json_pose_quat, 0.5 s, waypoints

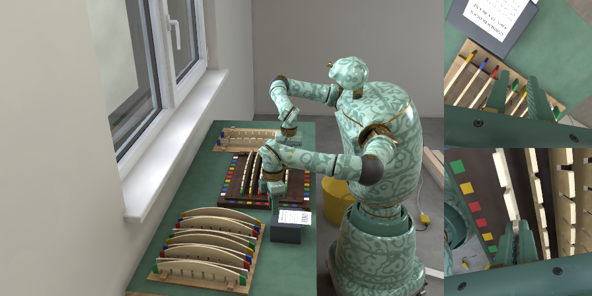R 427 13 118, 0 -1 -100, 98 -19 0, 5. L 534 439 165, -1 1 -100, -20 98 1, 25. Base. Camera 654 1621 1001, 3 -89 -45, -100 0 -6
{"right": {"position": [0.427, 0.013, 0.118], "rotation": [0.002, 0.771, 0.637, -0.002], "gripper": 0.005}, "left": {"position": [0.534, 0.439, 0.165], "rotation": [0.005, 0.101, -0.995, -0.006], "gripper": 0.025}, "base": [0.000, 0.000, 0.000]}

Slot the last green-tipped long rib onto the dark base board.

{"right": {"position": [0.427, 0.014, 0.102], "rotation": [0.001, 0.771, 0.637, 0.000], "gripper": 0.000}, "left": {"position": [0.534, 0.438, 0.165], "rotation": [0.004, 0.098, -0.995, -0.006]}}
